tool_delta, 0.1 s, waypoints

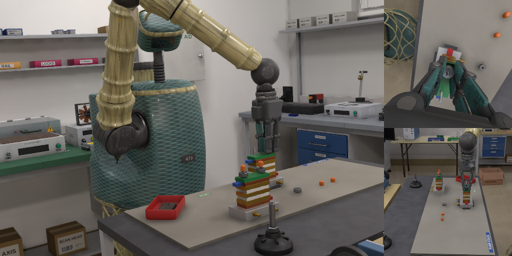R 221 278 1371, 0 100 1, 53 0 -85, 18. Camera 410, -1 15 99, 100 6 0

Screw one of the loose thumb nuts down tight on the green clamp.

R501501501499500499482
